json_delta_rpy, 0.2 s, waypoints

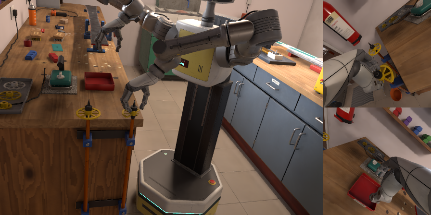R 429 -281 1057, 0 0 -100, 86 -50 0, 63, tips 12 11 134, 25 90 135, 6 91 135, -11 91 131. L 592 71 948, 0 2 -100, -88 47 1, 36, tips 14 -24 134, 25 -77 135, 6 -77 135, -11 -78 131. Base. Camera 1332 740 1450, -72 -53 -44, -64 76 14

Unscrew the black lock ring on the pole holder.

{"right": {"position": {"x": 0.0, "y": -0.6, "z": -0.2}, "rotation": {"roll": -0.3, "pitch": 0.0, "yaw": 0.8}, "thumb": {"thumb_x": 0.2, "thumb_y": 0.5, "thumb_z": 0.1}, "index": {"index_x": 0.0, "index_y": 0.2, "index_z": 0.0}, "middle": {"middle_x": 0.0, "middle_y": -0.1, "middle_z": 0.0}, "ring": {"ring_x": 0.0, "ring_y": -0.5, "ring_z": 0.0}}, "left": {"position": {"x": 2.2, "y": 0.0, "z": -0.4}, "rotation": {"roll": -1.4, "pitch": 0.0, "yaw": -14.1}, "grip": 0.36, "thumb": {"thumb_x": 0.3, "thumb_y": -1.0, "thumb_z": 0.0}, "index": {"index_x": 1.0, "index_y": -0.3, "index_z": 1.0}, "middle": {"middle_x": 0.0, "middle_y": 0.1, "middle_z": 0.0}, "ring": {"ring_x": 0.0, "ring_y": 0.3, "ring_z": 0.0}}}
